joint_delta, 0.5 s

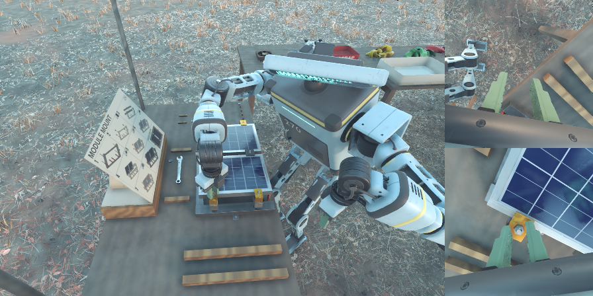R joints 130 3 -104 65 106 -83 138, 578 11 929, 0 1 -100, -98 -20 0, 21. L joints 97 72 -46 132 100 -110 -31, 365 331 989, 1 0 -100, 100 1 1, 34. Torso joints 378. Base. Camera 840 460 1643, -41 -60 -69, -82 57 0

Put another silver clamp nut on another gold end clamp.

R513541496445513474406503 L501499500500501499501500
